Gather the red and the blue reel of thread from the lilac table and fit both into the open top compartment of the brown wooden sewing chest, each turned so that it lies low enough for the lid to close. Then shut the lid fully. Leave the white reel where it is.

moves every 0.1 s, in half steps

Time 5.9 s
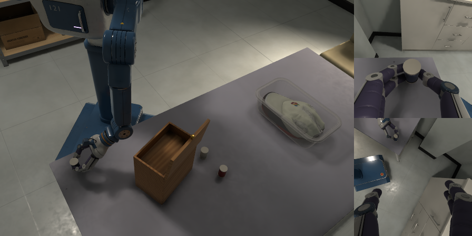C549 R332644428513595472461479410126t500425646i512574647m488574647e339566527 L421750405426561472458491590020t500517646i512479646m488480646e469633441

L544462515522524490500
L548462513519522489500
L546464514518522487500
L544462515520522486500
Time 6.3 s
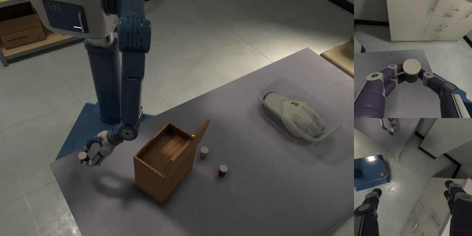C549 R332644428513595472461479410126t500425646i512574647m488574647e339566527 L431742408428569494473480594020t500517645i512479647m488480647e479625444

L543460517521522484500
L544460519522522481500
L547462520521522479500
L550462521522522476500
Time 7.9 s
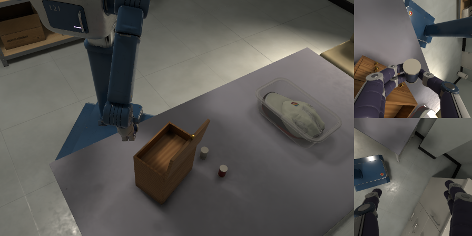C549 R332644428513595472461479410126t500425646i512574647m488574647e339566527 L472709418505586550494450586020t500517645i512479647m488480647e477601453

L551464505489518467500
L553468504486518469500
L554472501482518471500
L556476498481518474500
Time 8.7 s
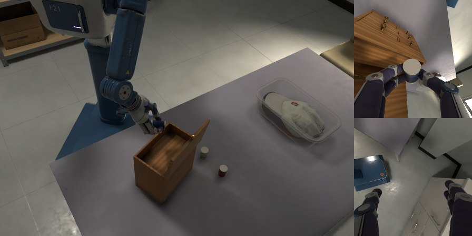C549 R332644428513595472461479410126t500425646i512574647m488574647e339566527 L496699415550585519504476597020t500517645i512479647m488480647e483589463

L559504484474516488500
L548510484478514490500
L540516486480514494500
L531518490483510497500
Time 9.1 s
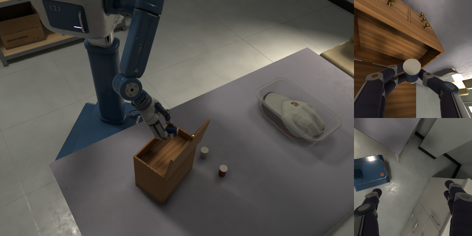C549 R332644428513595472461479410126t500425646i512574647m488574647e339566527 L507701409557582496515494599020t500517645i512479647m488480647e494591466

L521518497489506496500
L514514502495502498500
L509508505497502499500
hold
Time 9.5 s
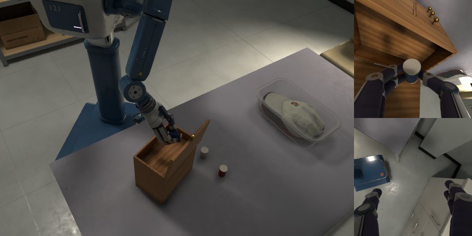C549 R332644428513595472461479410126t500425646i512574647m488574647e339566527 L510705407558581490518500598020t500517645i512479647m488480647e497593466

hold
hold
L504508509
L505520511500498500500
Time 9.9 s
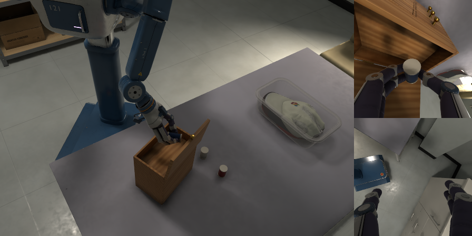C549 R332644428513595472461479410126t500425646i512574647m488574647e339566527 L510705407558581489519500598020t500517645i512479647m488480647e497594465

L507530510
L511534508
L510530507
L508528507
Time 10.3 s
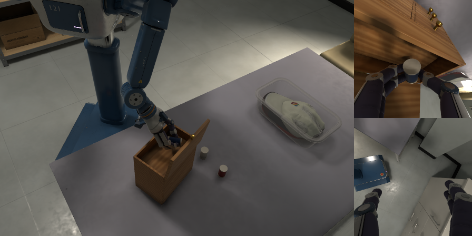C549 R332644428513595472461479410126t500425646i512574647m488574647e339566527 L511713408558581489518500598020t500517645i512479647m488480647e496598462

L508522507
L508516507
L508512507
L508508507
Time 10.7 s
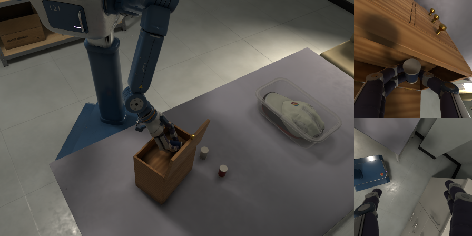C549 R332644428513595472461479410126t500425646i512574647m488574647e339566527 L511717408558581489518500598020t500517645i512479647m488480647e496601459

L506504508
hold
hold
Lt500495499i500505499m500504499
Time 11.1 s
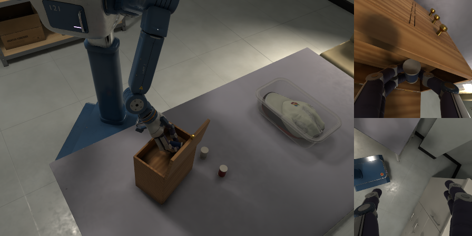C549 R332644428513595472461479410126t500425646i512574647m488574647e339566527 L511718408558581489518500598020t500517645i512479647m488480647e496601459

L505498506t500501500i500501500m500501500
Lt500502500i500498500m500498500
Lt500504500i500496500m500496500
Lt500511500i500490500m500490500
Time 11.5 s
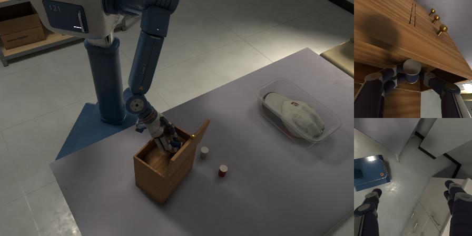C549 R332644428513595472461479410126t500425646i512574647m488574647e339566527 L511718408558581489518500598026t500520646i512477647m488478647e496601459

Lt500511500i500489500m500492500
Lt500507500i500490500m500496500
Li500492500
L503494507
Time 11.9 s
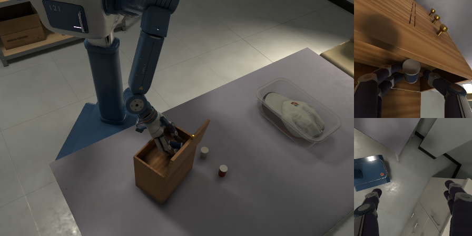C549 R332644428513595472461479410126t500425646i512574647m488574647e339566527 L511718408558581489519500598043t500529646i512467647m488472647e496601459

L503484507
L502470508i500504500
L500458509i500506500
L497452508i500506500
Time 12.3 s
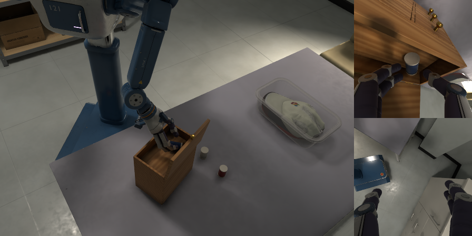C549 R332644428513595472461479410126t500425646i512574647m488574647e339566527 L510711408558581489519500598042t500529646i512469647m488472647e497598462

L499454507i500504500
L499464507
L502476508
L503484507
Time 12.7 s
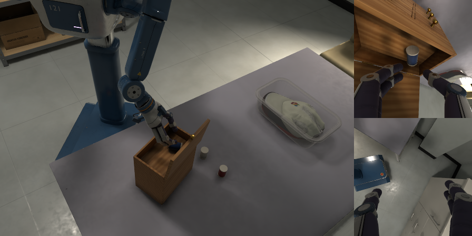C549 R332644428513595472461479410126t500425646i512574647m488574647e339566527 L509705408558581489519500598041t500529646i512472647m488472647e497593466

hold
hold
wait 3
L506498508
hold
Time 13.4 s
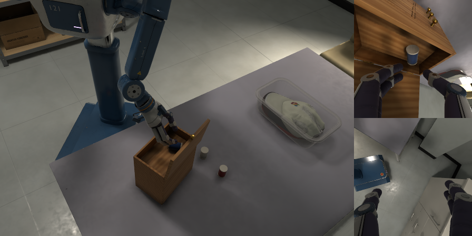C549 R332644428513595472461479410126t500425646i512574647m488574647e339566527 L509705408558581489519500598041t500529646i512472647m488472647e497593466

hold
hold
L504490518503496501500t500511500i500489500m500489500
L504480531504494500500
L505476553509490500500
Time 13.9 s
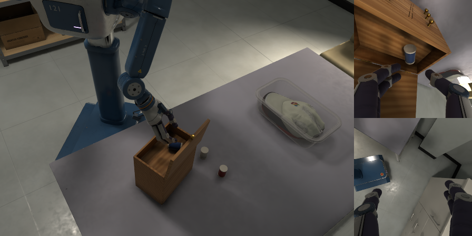C549 R332644428513595472461479410126t500425646i512574647m488574647e339566527 L509703411558581491517499599055t500537646i512465647m488465647e498592468

L506476574514486502500
L506478594519482502500
L507484605523480502500
L506492612528478507500
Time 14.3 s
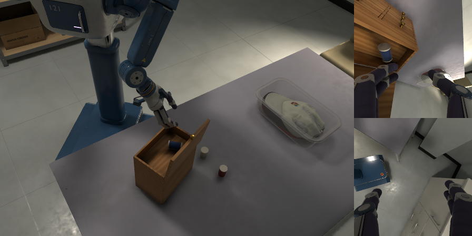C549 R332644428513595472461479410126t500425646i512574647m488574647e339566527 L509699428556582508506487599062t500540646i512461647m488461647e507591475

L507504614531478510500
L510522608532480512500
L513538600533480513500
L520554586532478516500
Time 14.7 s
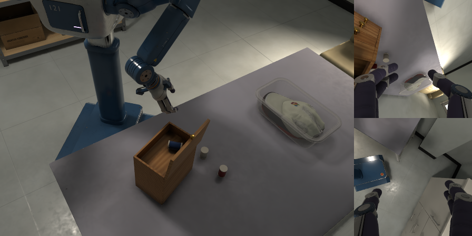C549 R332644428513595472461479410126t500425646i512574647m488574647e339566527 L509704450546583532495466594062t500540646i512461647m488461647e523602482

L526566574530476517500
L531574567527474516500
L536574563524474518500
L542568553519472518500
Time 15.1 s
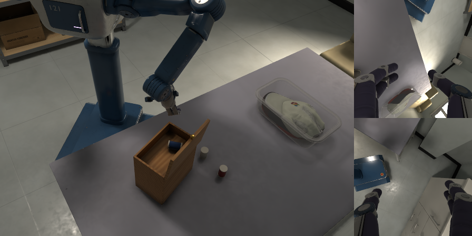C549 R332644428513595472461479410126t500425646i512574647m488574647e339566527 L512720462527579555484447583062t500540646i512461647m488461647e535622485

L549566548515470517500
L553558537511470519500
L556546525507470519500
L559536512500470520500
